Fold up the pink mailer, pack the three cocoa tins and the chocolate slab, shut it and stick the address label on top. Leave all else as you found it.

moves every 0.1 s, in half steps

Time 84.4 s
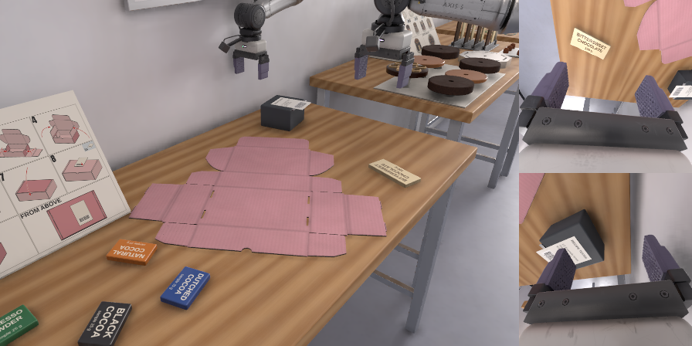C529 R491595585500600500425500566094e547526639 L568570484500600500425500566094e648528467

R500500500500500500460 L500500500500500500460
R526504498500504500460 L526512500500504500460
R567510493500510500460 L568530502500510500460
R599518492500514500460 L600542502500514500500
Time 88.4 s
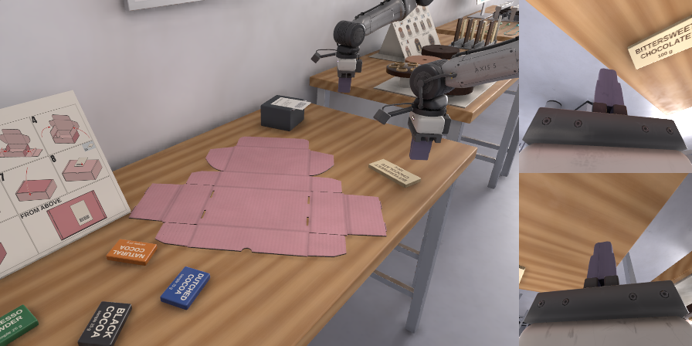C529 R567608581500600500514500599000e630535625 L589608461500600500514500599000e633521407

B545527422
B546531420
B546535418
B545539416
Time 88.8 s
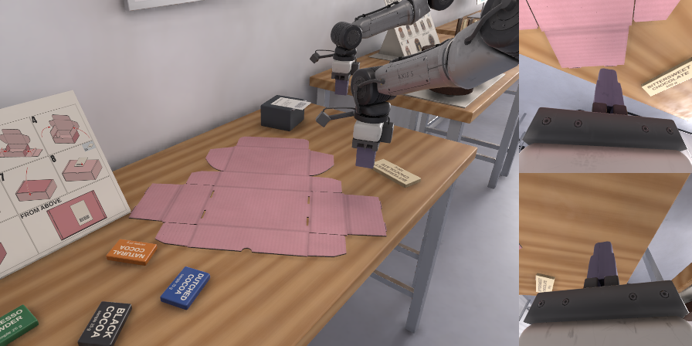C529 R564608574500600500537500593000e636535602 L556608453500600500537500593000e587521389

B545543414
B543547414
B539550414
B536553413
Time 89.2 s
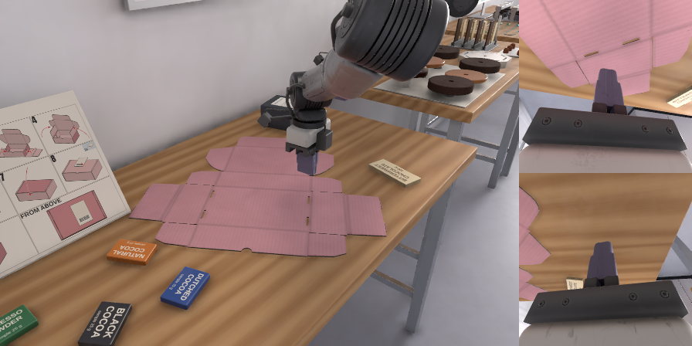C529 R562608562500600500560500580000e638535570 L523608447500600500560500580000e537521378

B533555413
B529556413
B525557414
B520557415
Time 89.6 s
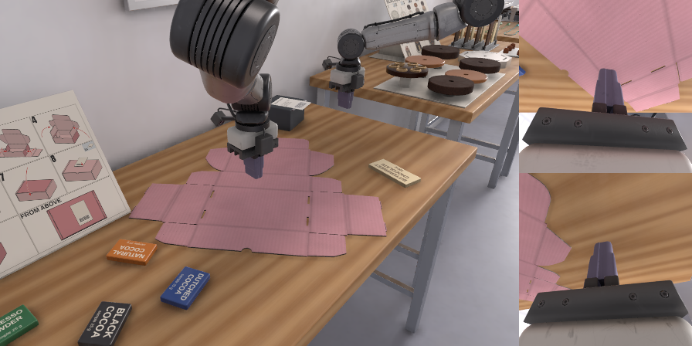C529 R561608545500600500578500562000e638535534 L494608444500600500578500562000e489521374

B515556417
B512554419
B508552421
B504549423
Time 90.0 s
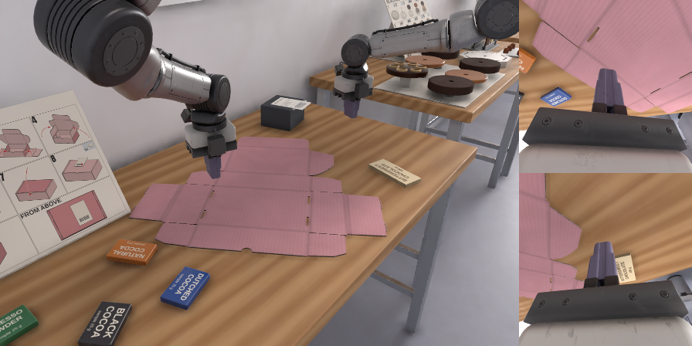C529 R563608524500600500592500538000e634535497 L471608445500600500592500539000e451521378

B502546425
B499543428
B496539432
B495535436
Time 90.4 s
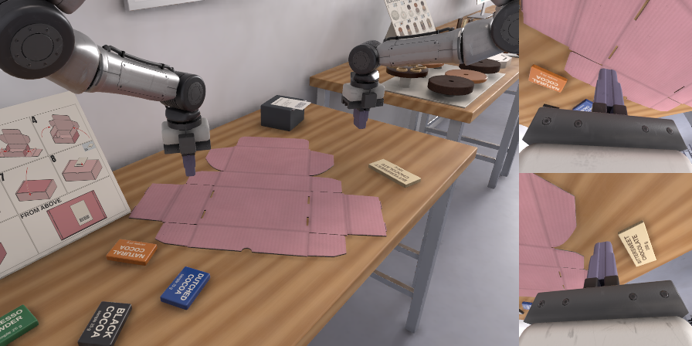C529 R565608506500600500598500518000e628535464 L459608448500600500598500518000e423521387

B495531440
B494528443
B492525447
B492521452
